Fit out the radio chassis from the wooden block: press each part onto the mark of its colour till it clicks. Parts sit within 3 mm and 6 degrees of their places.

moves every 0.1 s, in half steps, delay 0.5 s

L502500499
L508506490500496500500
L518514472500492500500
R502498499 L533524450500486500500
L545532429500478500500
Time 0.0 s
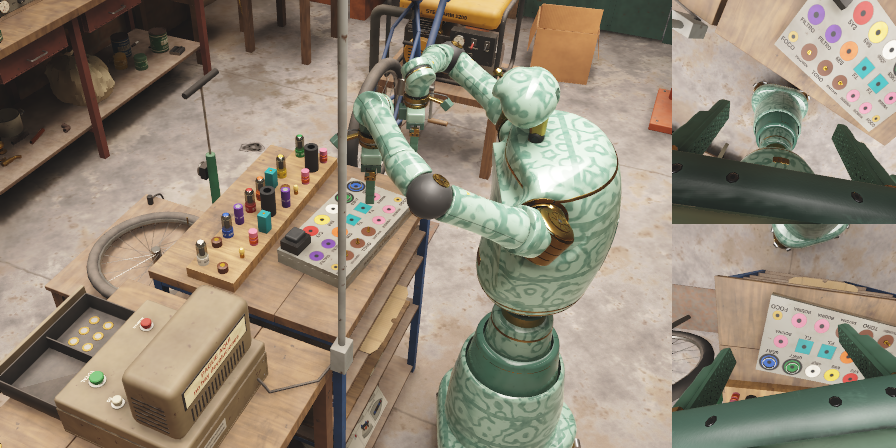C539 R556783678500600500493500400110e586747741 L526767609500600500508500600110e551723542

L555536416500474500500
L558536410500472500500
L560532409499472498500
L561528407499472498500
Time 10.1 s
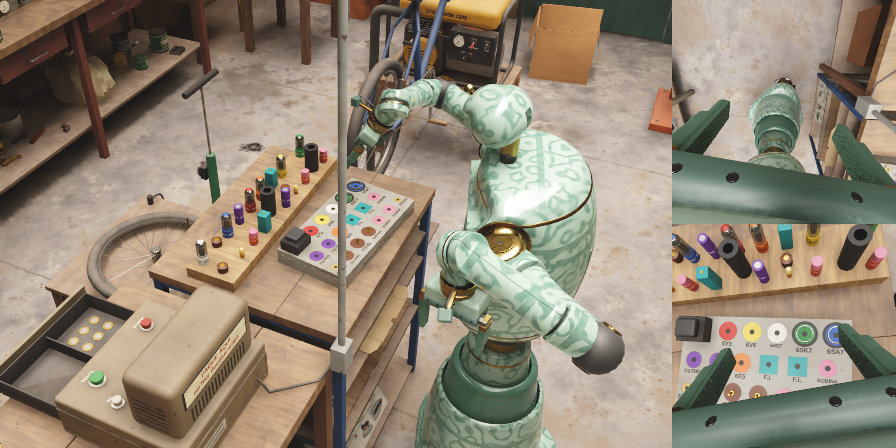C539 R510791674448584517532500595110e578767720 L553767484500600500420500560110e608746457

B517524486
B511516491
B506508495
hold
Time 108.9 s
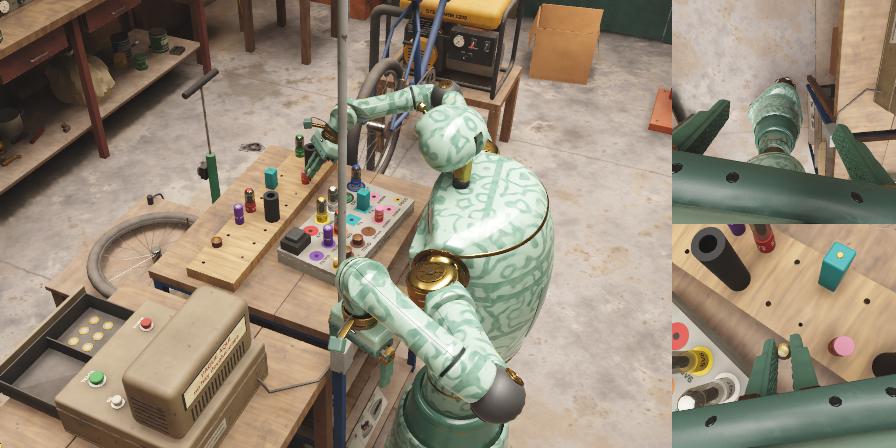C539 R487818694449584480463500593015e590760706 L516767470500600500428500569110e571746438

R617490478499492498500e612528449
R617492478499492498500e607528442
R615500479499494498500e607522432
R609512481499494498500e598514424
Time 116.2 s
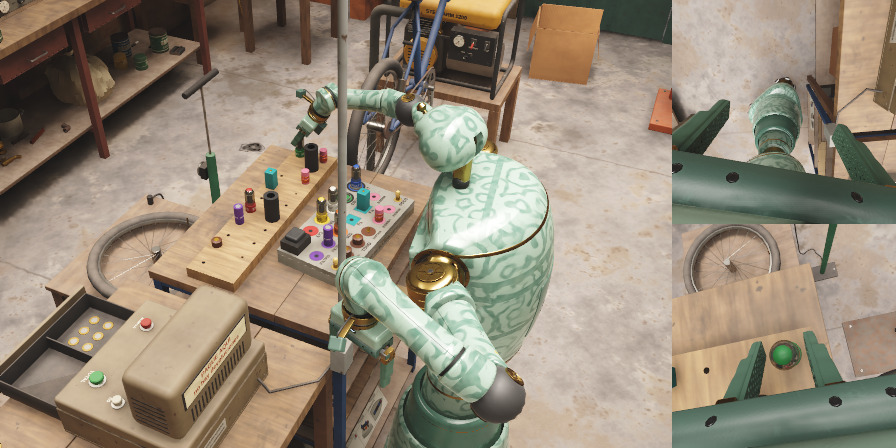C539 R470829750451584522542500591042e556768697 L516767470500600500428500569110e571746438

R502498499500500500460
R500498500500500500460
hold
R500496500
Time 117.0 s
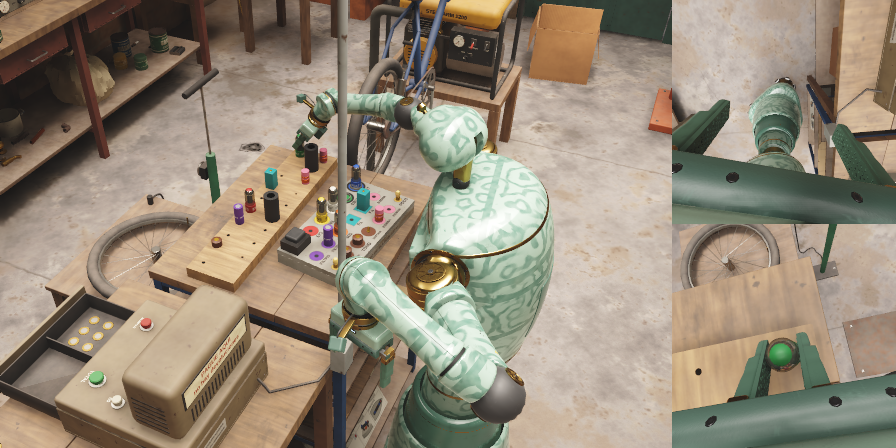C539 R470831750450584522542500591028e555768697 L516767470500600500428500569110e571746438

R502396499
R504398495
R516420472500496500500
R533448444500494500500
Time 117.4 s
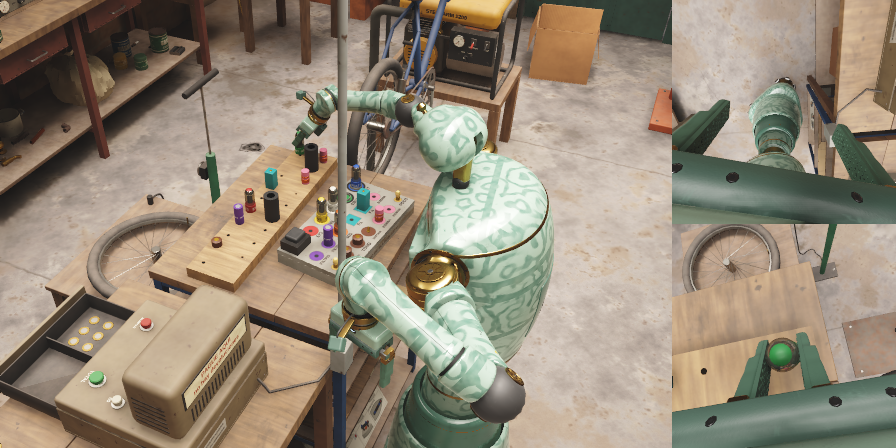C539 R470825750450584523542500591028e557764698 L516767470500600500428500569110e571746438

R546476422498492501500
R553494408497488500500
R554506403499488498500
R552512404499488498500
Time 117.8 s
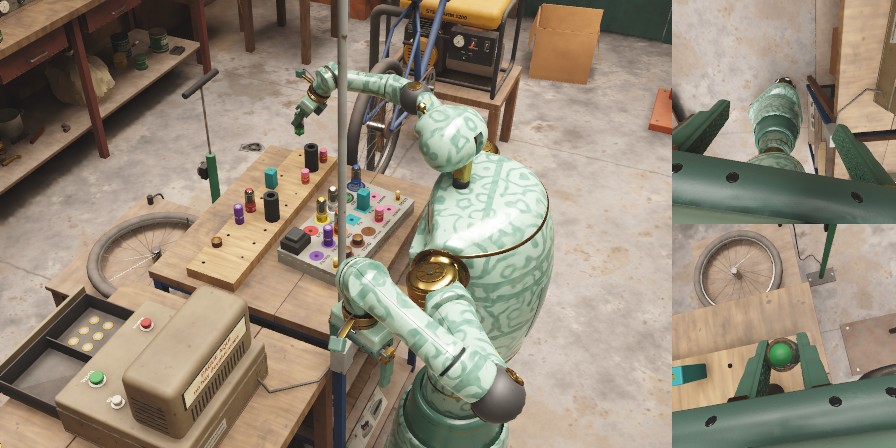C539 R470804750450584523541500591028e562754700 L516767470500600500428500569110e571746438

R553516406499488498500
R553518406497488500500
R555520404497488500500
R553522406499488498500
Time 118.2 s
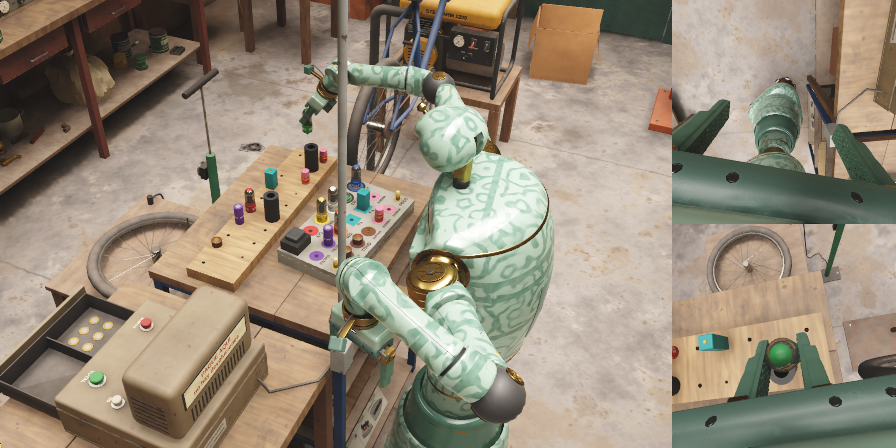C539 R478799736449583520536500593028e577752704 L516767470500600500428500569110e571746438

R552524407499488498500
R550528408499488498500
R548536415499490498500
R542542427499492498500
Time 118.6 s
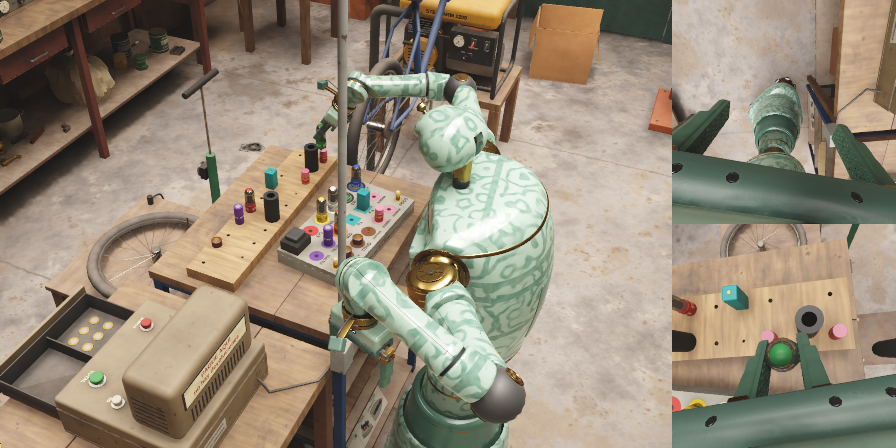C539 R489801716447583516529500596028e592755706 L516767470500600500428500569110e571746438

R526546455499494498500
R509542483
R502528496
hold
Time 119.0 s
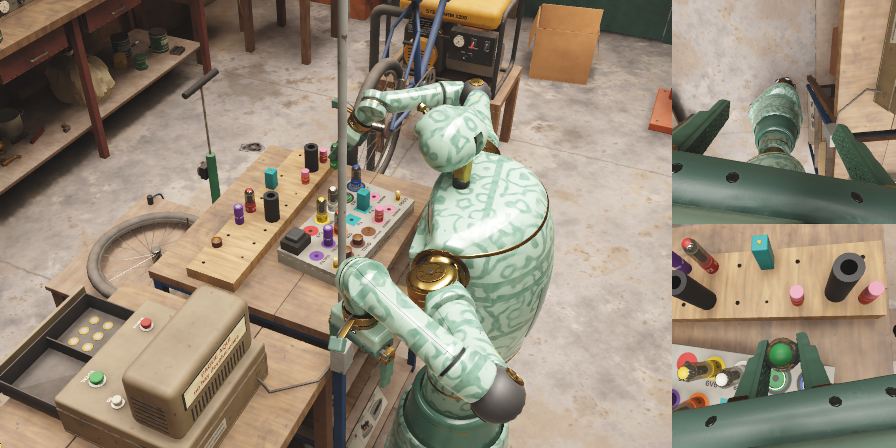C539 R502807695446584511520500598028e603760705 L516767470500600500428500569110e571746438

hold
R500498500
hold
hold
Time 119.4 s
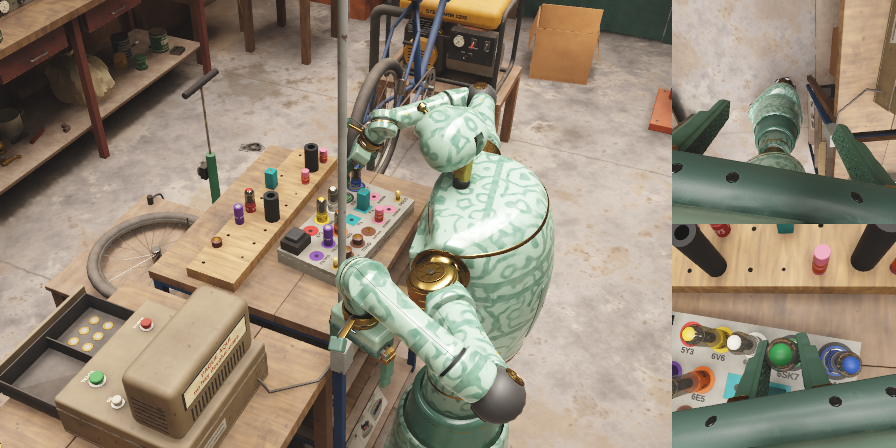C539 R506816687447584509517500599028e604761705 L516767470500600500428500569110e571746438

R500522503
R498544504
R498548504
R500538500
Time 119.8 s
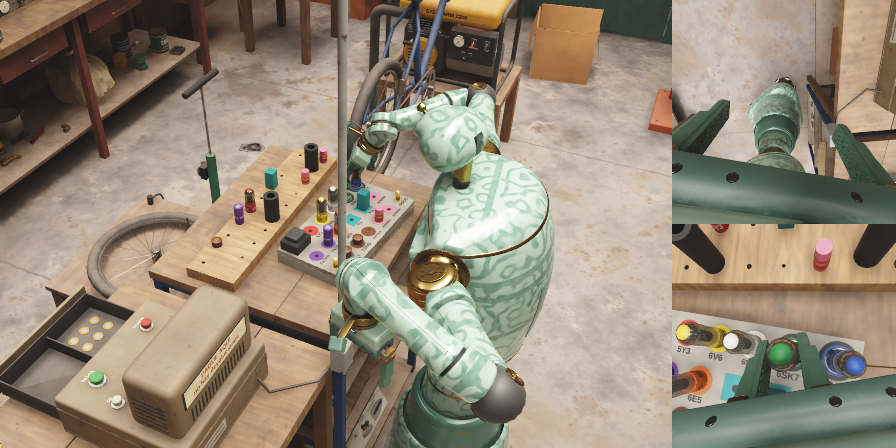C539 R506816687447584509517500599028e604761705 L516767470500600500428500569110e571746438

R502522499501500502500
hold
hold
hold
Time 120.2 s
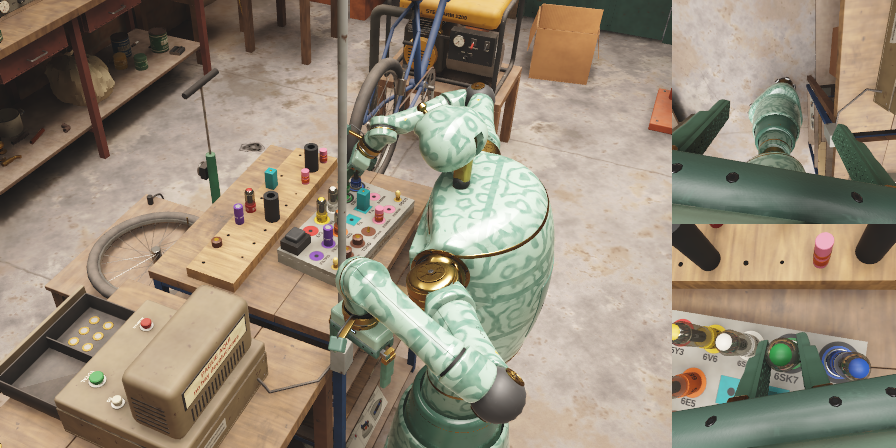C539 R506821687447584509517500599028e604762705 L516767470500600500428500569110e571746438

R498520501
R497528502
R497532502
R495534504
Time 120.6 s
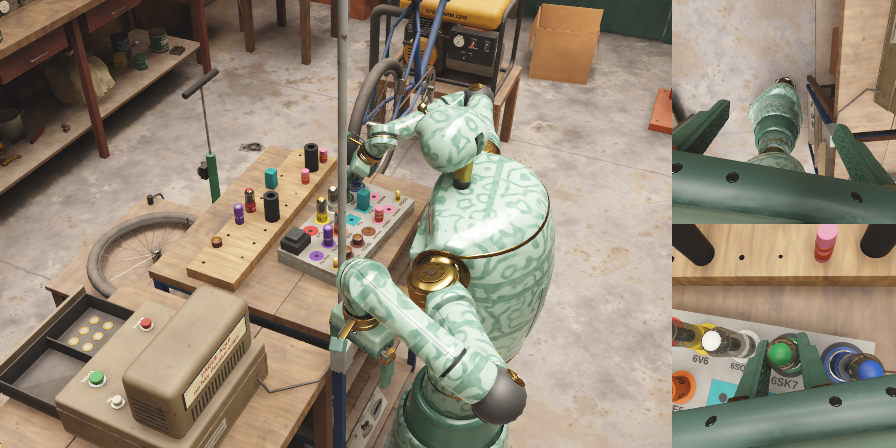C539 R506825687445583509517500599028e603762705 L516767470500600500428500569110e571746438

R497520502
R500512503
R500510503
hold
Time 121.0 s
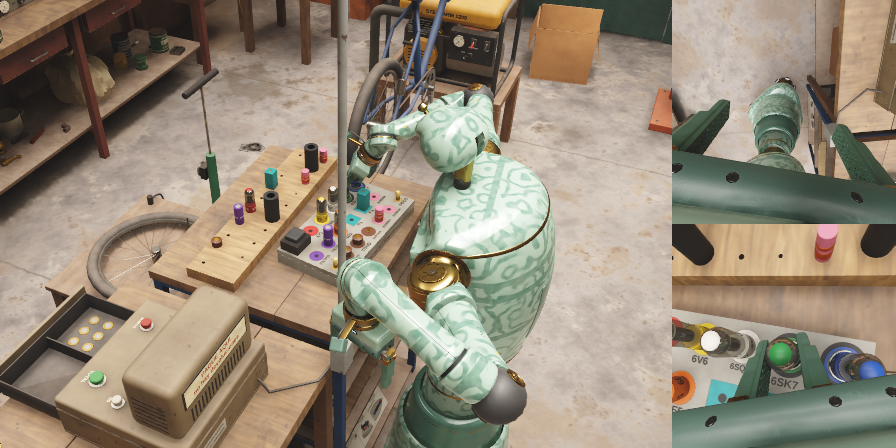C539 R506826687445583510516499599028e602762705 L517767469500600500428499569110e571746438

hold
R501504502
R501498502
R503496500
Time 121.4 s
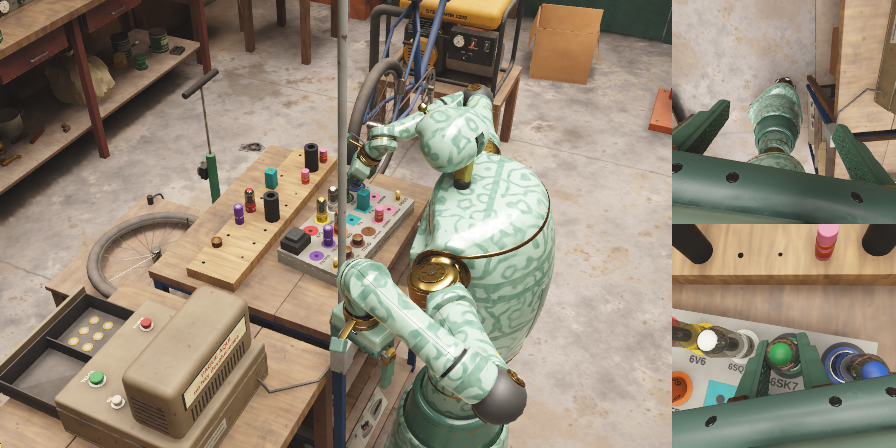C539 R506826687445583509516500599028e603762705 L516767470500600500428500569110e571746438

hold
hold
R503496500499500498510
hold
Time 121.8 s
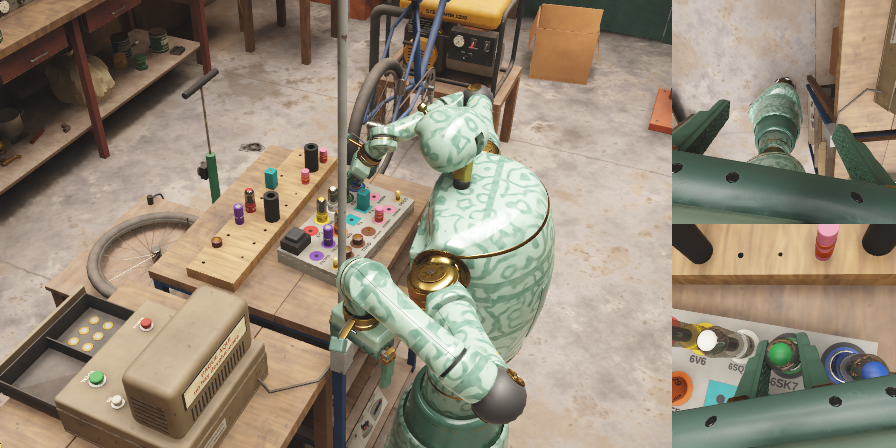C539 R506826687445583509516500599028e603762705 L516767470500600500428500569110e571746438

hold
hold
R500488500
R500466500
R499440498
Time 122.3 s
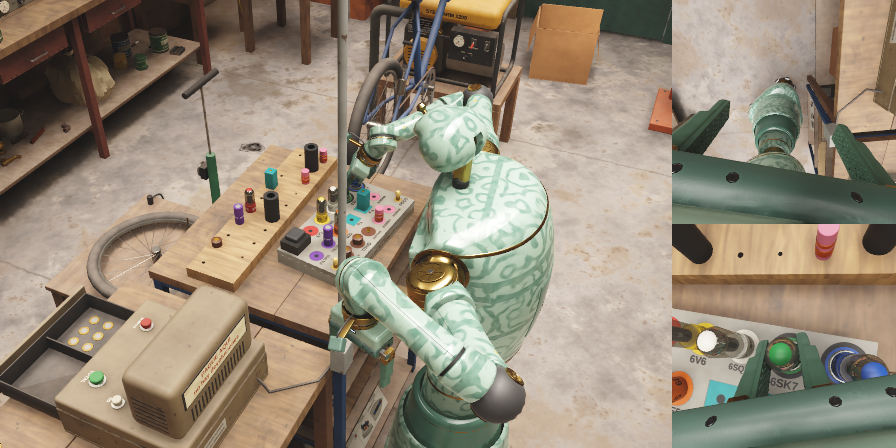C539 R506826687445583509516501599028e603762705 L516767470500600500428500569110e571746438

R496416501
R472422509500504500500
R434452523500510500500
R404484533500512500504
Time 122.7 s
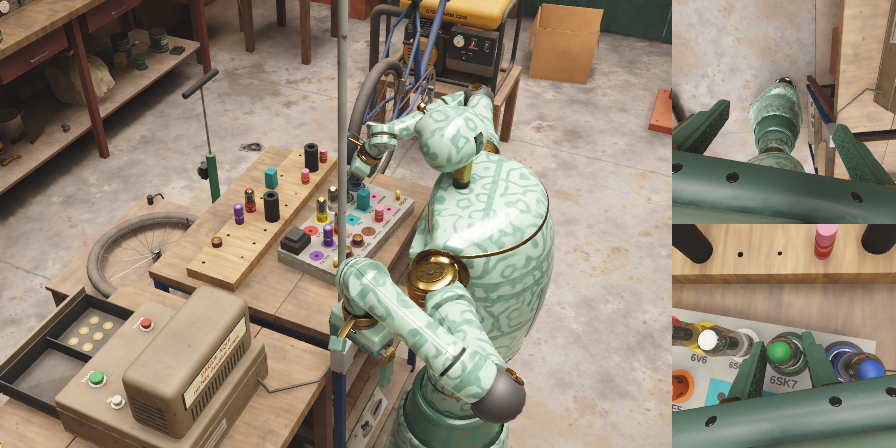C539 R506824687446584508517501599038e604762705 L516767470500600500428500569110e571746438

R394502536500514500500e392474500
R394510536500514500500
R395512538501514502500
R397520537501514502500
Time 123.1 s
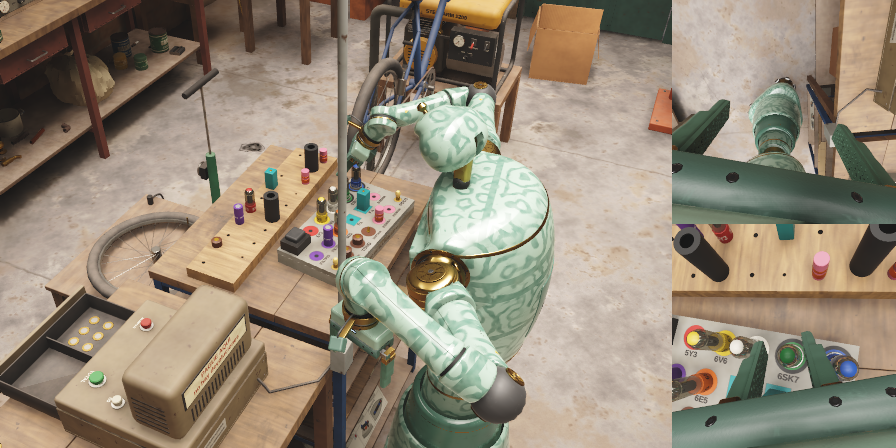C539 R502809689446584510519501598038e599759706 L516767470500600500428500569110e571746438

R395524538501514502500
R401528536501514502500
R409530533501512502500
R427532526503510500500
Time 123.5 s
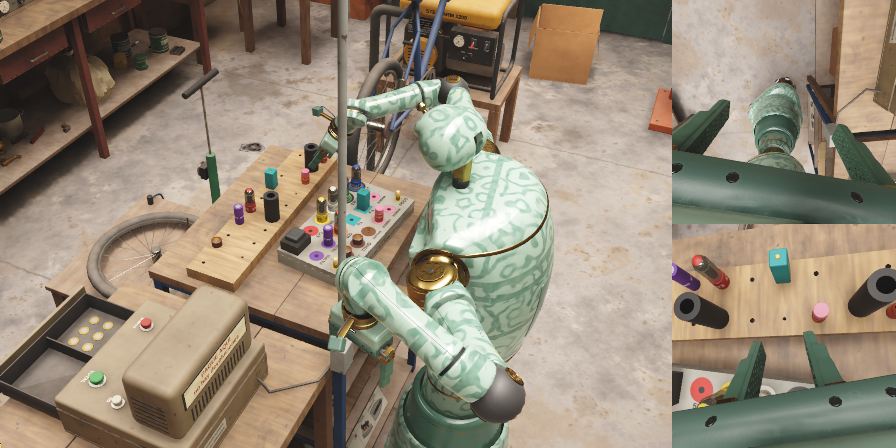C539 R480810696448584514528501596042e577755705 L516767470500600500428500569110e571746438

R449534519501508502500
R473526511
R492514506
hold
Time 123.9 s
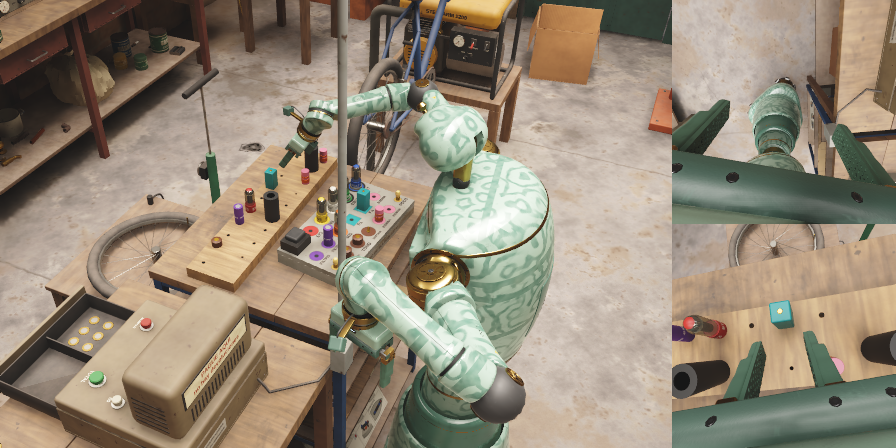C539 R461814702449584519536501593042e561757700 L516767470500600500428500569110e571746438

hold
hold
R500522500
R500542500
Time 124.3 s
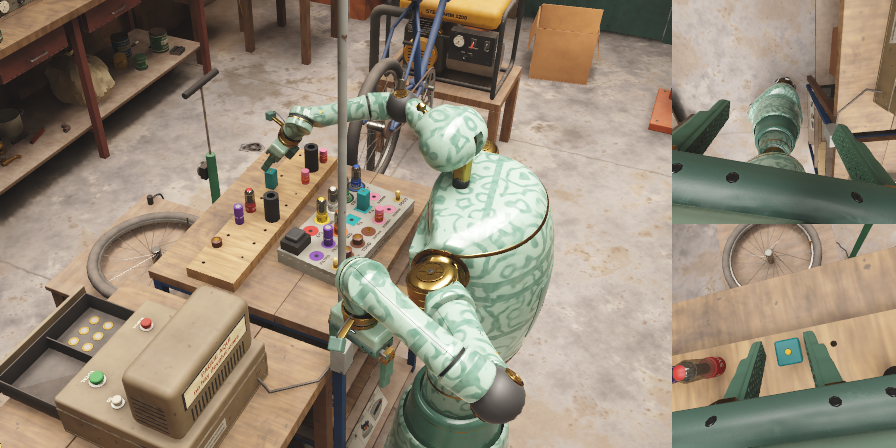C539 R450821706450584521541501591042e549761694 L516767470500600500428500569110e571746438

R500550500
R500544500e491514495
R500532500e492508496
R500518500e496508498
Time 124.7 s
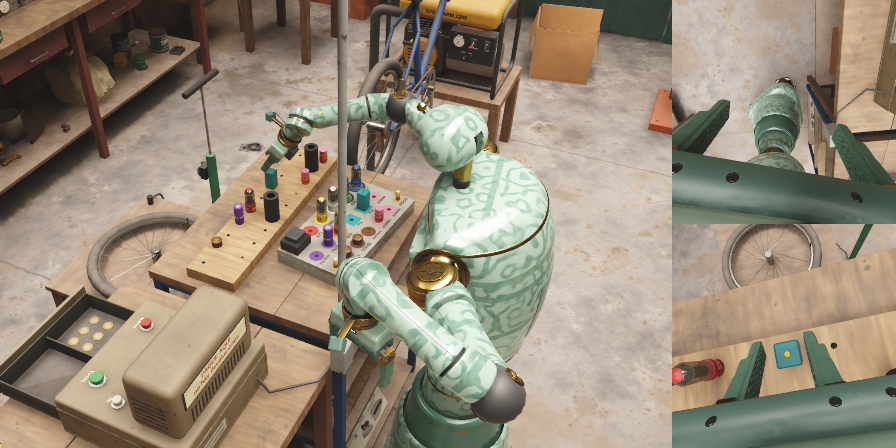C539 R450821706450584522541501591042e549761694 L516767470500600500428500569110e571746438

hold
hold
hold
R502500499502500499460
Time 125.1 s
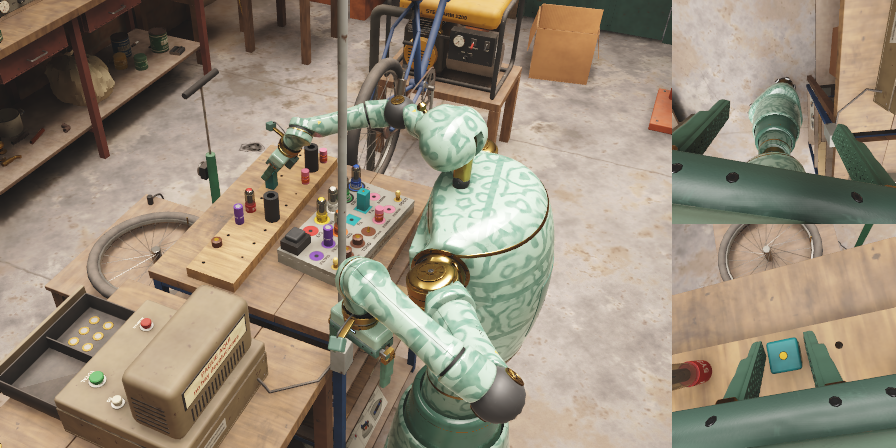C539 R450830706450584522541501591042e548765693 L516767470500600500428500569110e571746438

R503500500502500499460
R500498500500500500470
hold
R500486500
R502466499
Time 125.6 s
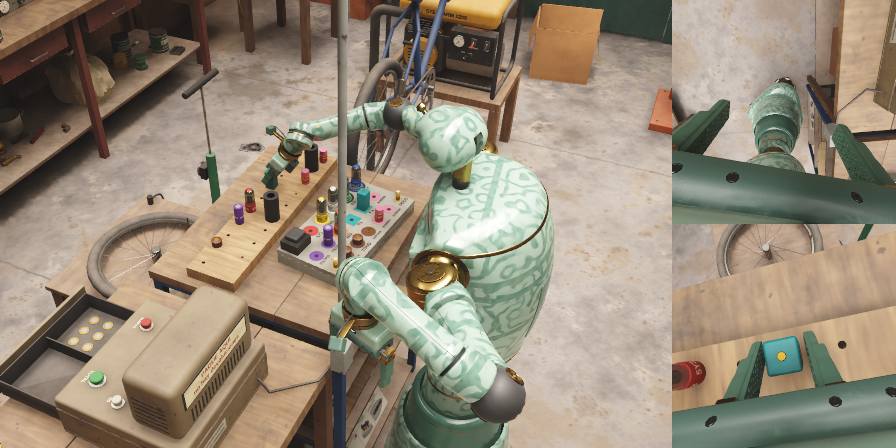C539 R450832706450584522541501591042e547766693 L516767470500600500428500569110e571746438

R508442494500496500500
R521426484500486500500
R536430472500476500500
R548444461500468500500
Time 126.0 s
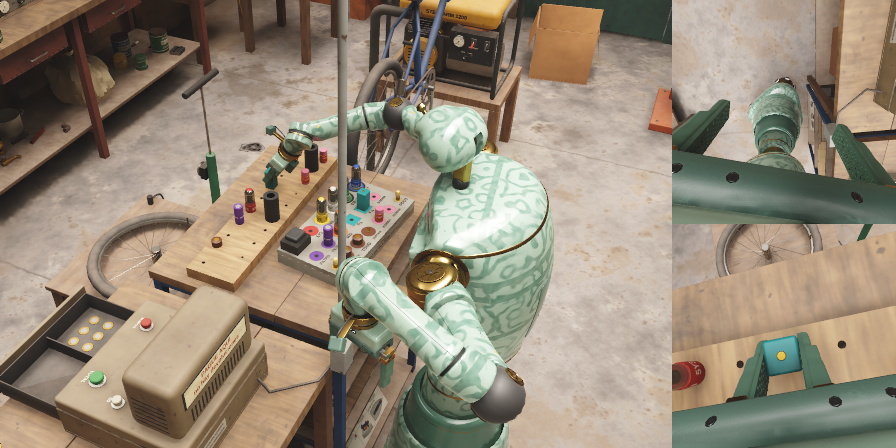C539 R450832706450584522541500591029e547766693 L516767470500600500428500569110e571746438

R556458454500462500500
R559464452497458500500
R560468451497458500500
R558468450500458500500
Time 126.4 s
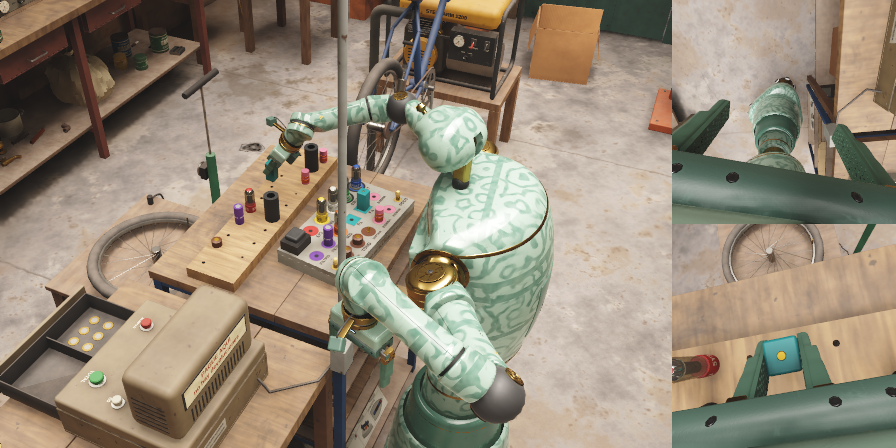C539 R452820704449584519535500594029e554759697 L516767470500600500428500569110e571746438

R559470449500458500500
R560470451499460498500
R562472452499460498500
R560474454499458498500
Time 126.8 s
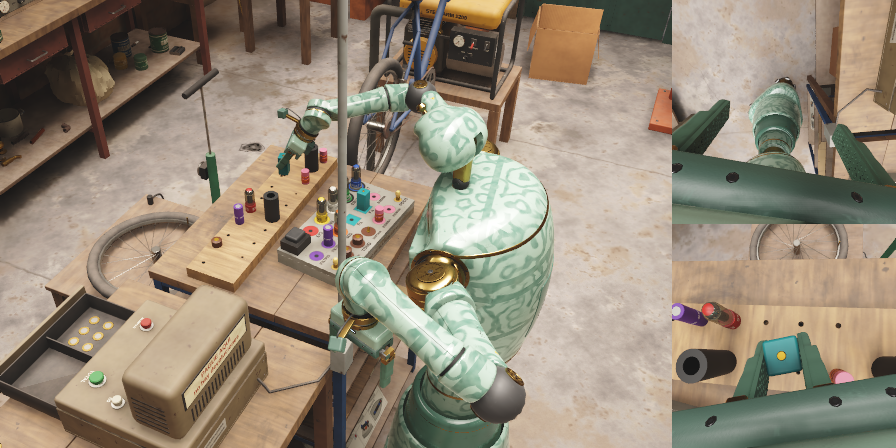C539 R464811695445584505509500600029e568756702 L516767470500600500428500569110e571746438

R560474451497458500500e545494506
R560476451497458500500
R562476452500458500500
R562478452500458500500
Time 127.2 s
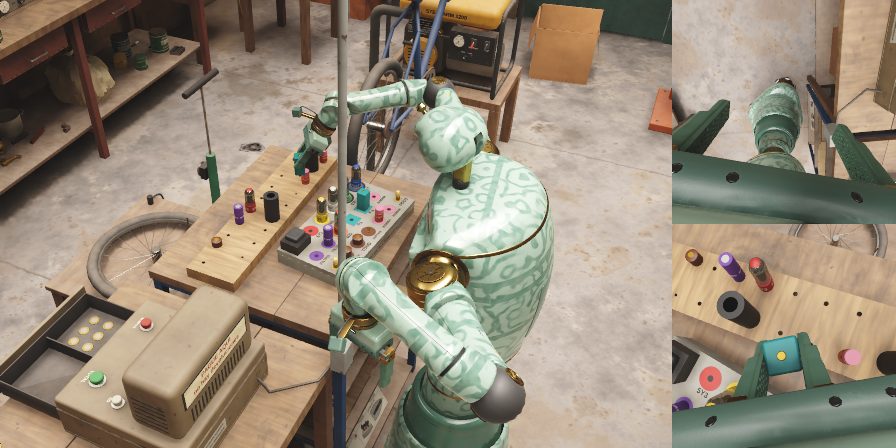C539 R474806687446584491484500599029e576756704 L516767470500600500428500569110e571746438

R563478451499460498500
R565480453499460498500
R563482454500458500500
R563486454498458501500
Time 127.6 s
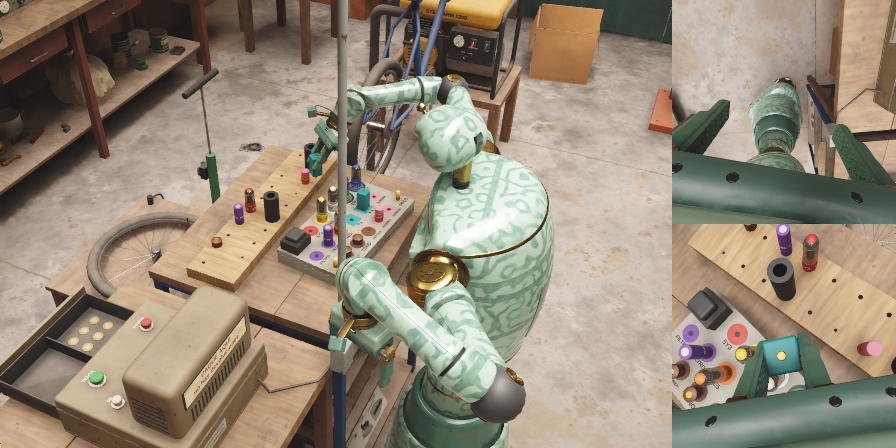C539 R489800676452584474453500588029e588755706 L516767470500600500428500569110e571746438

R555510460499464498500
R541544471499474498500
R525576483499484498500
R511592494
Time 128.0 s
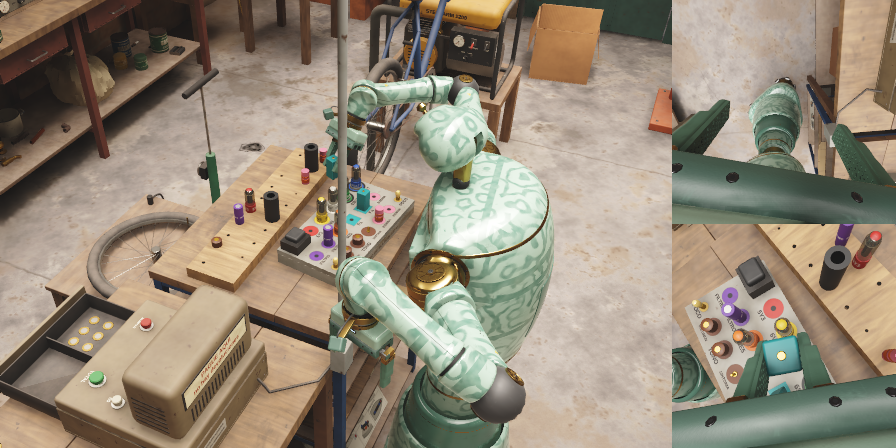C539 R500796667460584463432500574029e593756706 L516767470500600500428500569110e571746438

R502588499
R500570500
R500542500
R501518502
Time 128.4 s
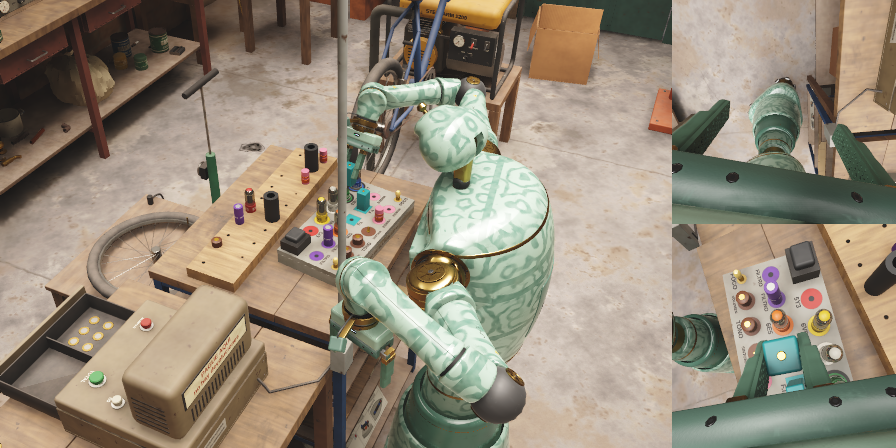C539 R511798659470584454416500555029e597757706 L516767470500600500428500569110e571746438

hold
hold
hold
R500522497
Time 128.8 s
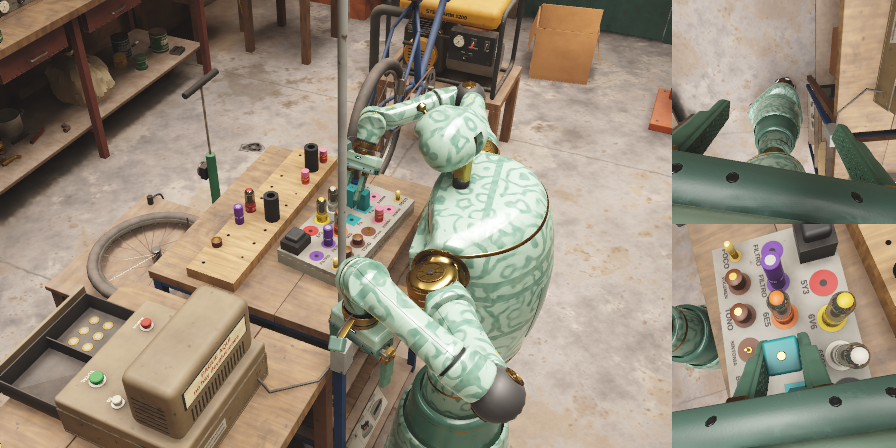C539 R512817658472584453415501552029e597761706 L516767470500600500428500569110e571746438

R500544497
R499548498e491504502
R500538500e490502500
R500520500e493498501
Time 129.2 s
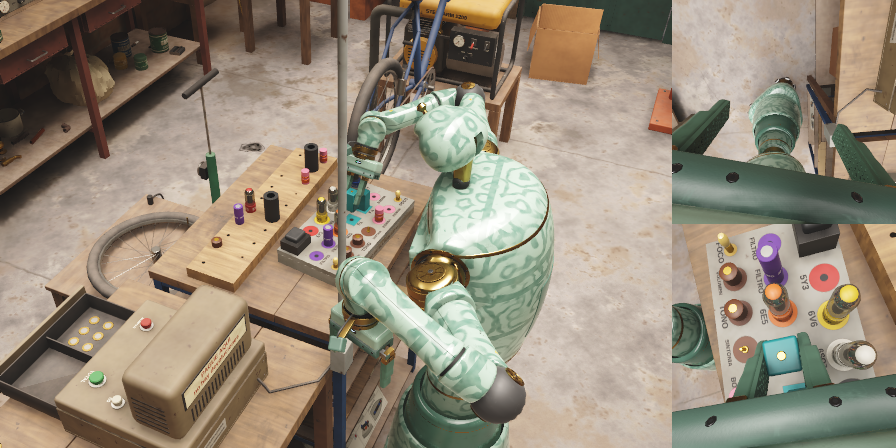C539 R512819659472584453415501552029e597761706 L516767470500600500428500569110e571746438

hold
R500502500
hold
R500504500
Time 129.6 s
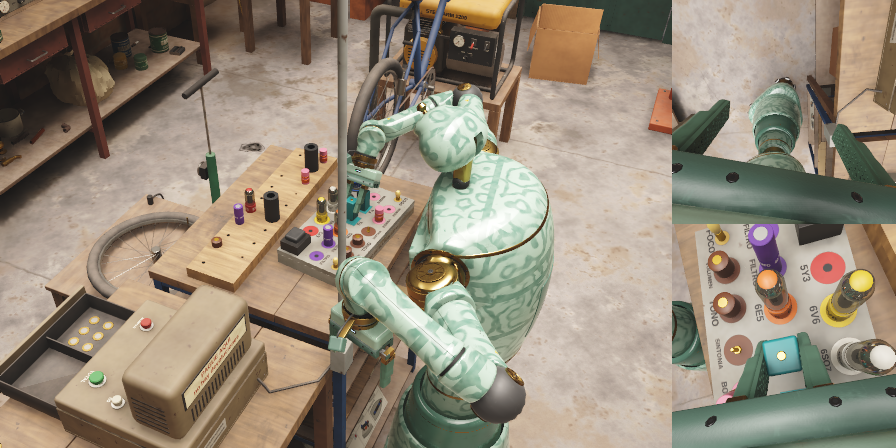C539 R512827658472584453415501552030e595762706 L516767470500600500428500569110e571746438

R499510498
R498518497
R498524497
R498528497
R498518497
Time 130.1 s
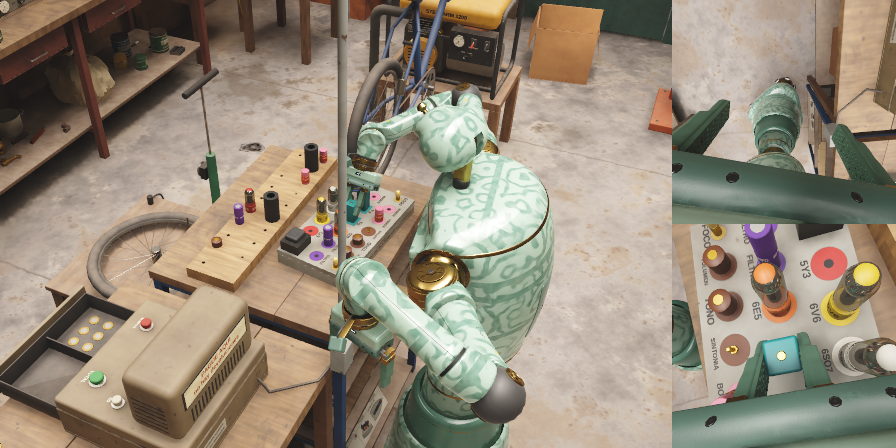C539 R512828658472584453415500552029e595762706 L516767470500600500428500569110e571746438

R499510498
R499508498
hold
hold
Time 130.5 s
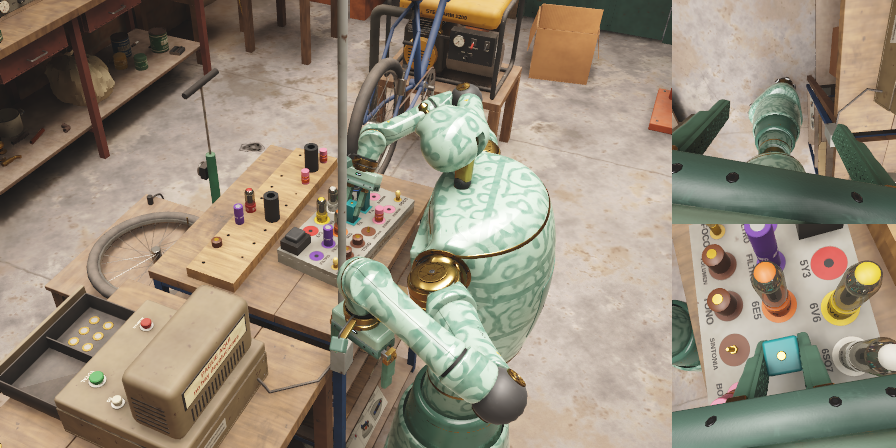C539 R512829658471584453415500552030e595762706 L517767470500600500428500569110e571746438

hold
R500500500
R501494502
hold
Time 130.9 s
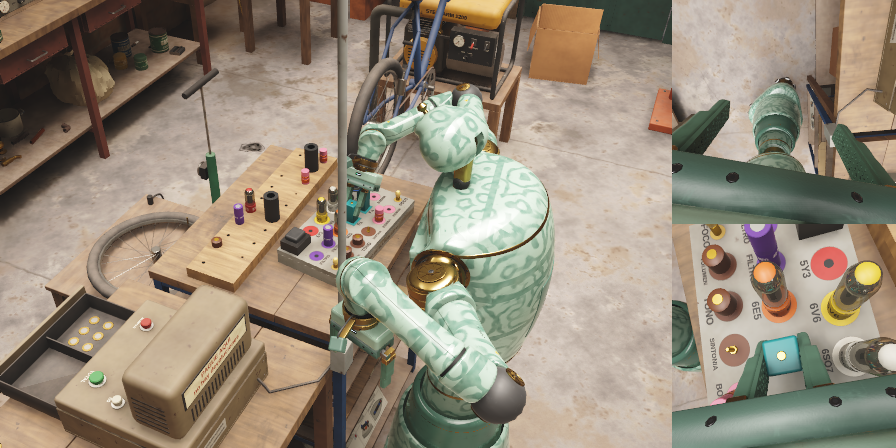C539 R512829658471583453415500552029e595762706 L516767470500600500428500569110e571746438

R500492500
hold
hold
R501492502500500500510
R501492502500500500509
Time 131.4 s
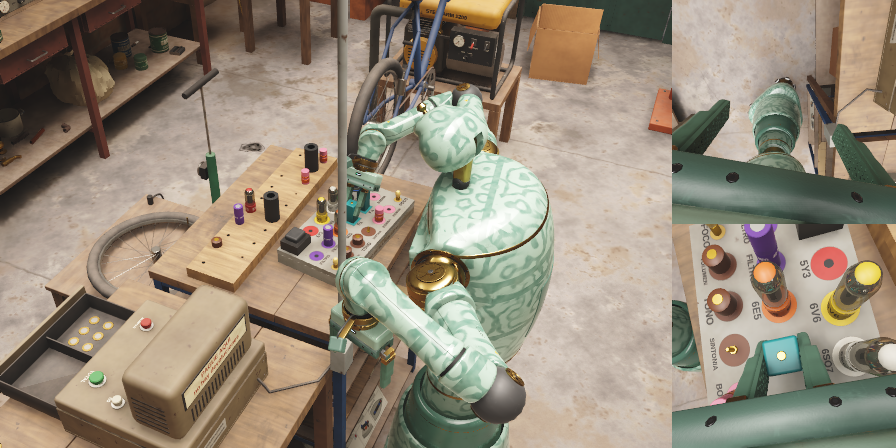C539 R512829658471583453415500552029e595762706 L516767470500600500428500569110e571746438

R503498500500500497500
R500502500
R500498500
R500478500
R502456499
